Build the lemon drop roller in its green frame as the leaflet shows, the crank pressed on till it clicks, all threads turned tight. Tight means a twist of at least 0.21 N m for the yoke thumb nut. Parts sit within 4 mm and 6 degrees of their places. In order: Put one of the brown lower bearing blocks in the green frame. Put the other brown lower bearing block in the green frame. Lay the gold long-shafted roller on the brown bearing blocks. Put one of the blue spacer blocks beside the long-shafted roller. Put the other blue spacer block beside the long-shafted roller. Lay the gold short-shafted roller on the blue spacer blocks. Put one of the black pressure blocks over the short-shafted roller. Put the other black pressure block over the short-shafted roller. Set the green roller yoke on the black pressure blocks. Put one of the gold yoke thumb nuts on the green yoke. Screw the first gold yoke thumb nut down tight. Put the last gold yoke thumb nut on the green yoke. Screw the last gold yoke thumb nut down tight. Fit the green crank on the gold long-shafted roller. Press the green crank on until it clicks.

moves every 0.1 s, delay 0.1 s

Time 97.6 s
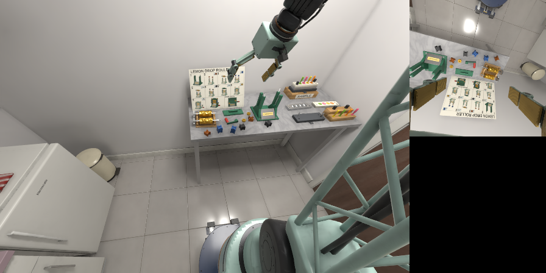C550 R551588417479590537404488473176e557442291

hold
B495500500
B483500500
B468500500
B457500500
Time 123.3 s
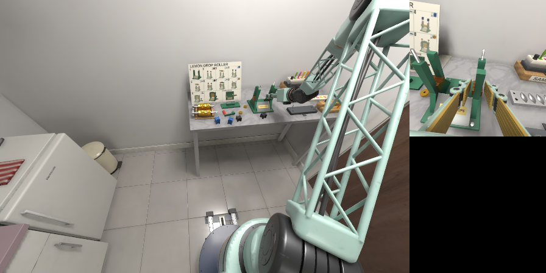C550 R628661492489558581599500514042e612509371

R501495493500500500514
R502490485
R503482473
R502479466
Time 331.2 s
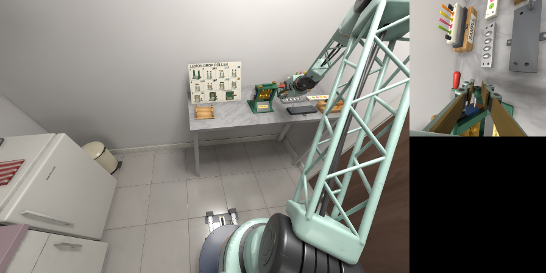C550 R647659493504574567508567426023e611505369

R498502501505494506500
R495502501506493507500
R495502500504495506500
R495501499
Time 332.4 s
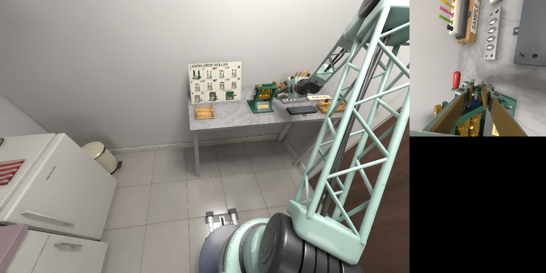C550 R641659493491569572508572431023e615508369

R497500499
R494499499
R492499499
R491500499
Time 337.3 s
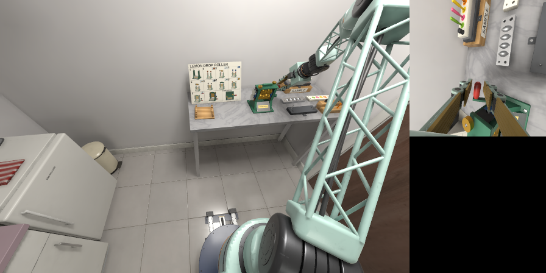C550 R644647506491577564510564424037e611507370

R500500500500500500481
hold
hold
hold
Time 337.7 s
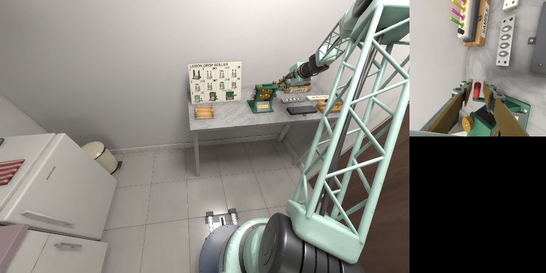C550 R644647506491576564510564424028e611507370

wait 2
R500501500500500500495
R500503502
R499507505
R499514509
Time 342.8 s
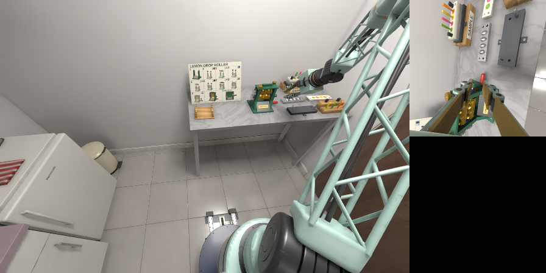C550 R646644476491577564510564424032e613491355

hold
hold
hold
hold
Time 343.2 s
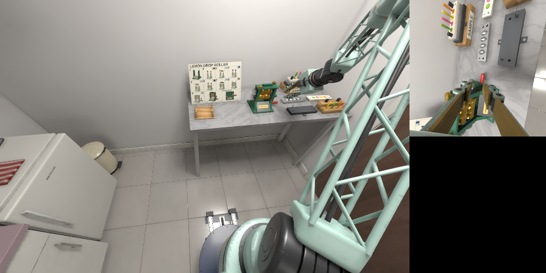C550 R646644476491577564510564424032e613491355

done
